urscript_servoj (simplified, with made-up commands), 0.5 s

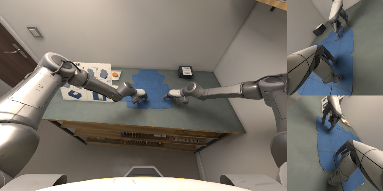R joints 64 55 -108 80 -34 9 112, 627 -213 16, 1 1 -100, 59 81 1, 59, tips 10 1 134, 15 104 135, 7 47 80, -11 43 71. L joints 79 33 -123 85 1 -10 98, 630 13 19, 1 0 -100, -57 82 -1, 27, tips 14 -21 134, 16 -82 136, 7 -47 75, -11 -43 67. Torso joints 868. Base. Head 0 50. Camera 133 -1 701, 63 0 -77, 0 -100 0
right: servoj([1.1252, 0.9658, -1.8850, 1.4020, -0.5970, 0.1637, 1.9563])
right: rq_move(111)
right: set_thumb([0.010, 0.001, 0.134])
right: set_index([0.015, 0.104, 0.135])
right: set_middle([0.007, 0.047, 0.080])
right: set_ring([-0.011, 0.043, 0.071])
left: servoj([1.3760, 0.5730, -2.1502, 1.4775, 0.0198, -0.1717, 1.7137])
left: rq_move(189)
left: set_thumb([0.014, -0.021, 0.134])
left: set_index([0.016, -0.082, 0.136])
left: set_middle([0.007, -0.047, 0.075])
left: set_ring([-0.011, -0.043, 0.067])
set_torso([0.868])
set_base([0.000, 0.000, 0.0000])
set_head([-0.0001, 0.8796])

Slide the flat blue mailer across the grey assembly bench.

right: servoj([1.1103, 1.0128, -1.8980, 1.4702, -0.6169, 0.1379, 1.9556])
right: rq_move(128)
right: set_thumb([0.011, 0.002, 0.134])
right: set_index([0.017, 0.094, 0.136])
right: set_middle([0.007, 0.048, 0.080])
left: servoj([1.3716, 0.5652, -2.1538, 1.5444, 0.0256, -0.2348, 1.7126])
left: rq_move(136)
left: set_thumb([0.011, -0.007, 0.134])
left: set_index([0.017, -0.096, 0.136])
left: set_middle([0.007, -0.048, 0.073])
left: set_ring([-0.011, -0.045, 0.065])
set_base([0.000, 0.000, 0.0005])
